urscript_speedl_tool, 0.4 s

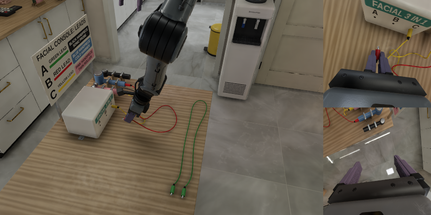R -157 430 1235, -13 99 -5, -89 -10 44, 94. L -138 727 730, -45 89 6, 13 0 99, 13. Base. Camera 816, 0 67 74, 100 0 0

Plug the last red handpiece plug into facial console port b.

speedl(in_tool([0.000, 0.000, 0.000, 0.00, 0.00, 0.00]), a=5) # right
rq_move(0) # right
speedl(in_tool([0.064, 0.067, 0.102, -0.10, 0.00, 0.22]), a=5) # left
rq_move(254) # left
set_base([0.000, 0.000, 0.000])
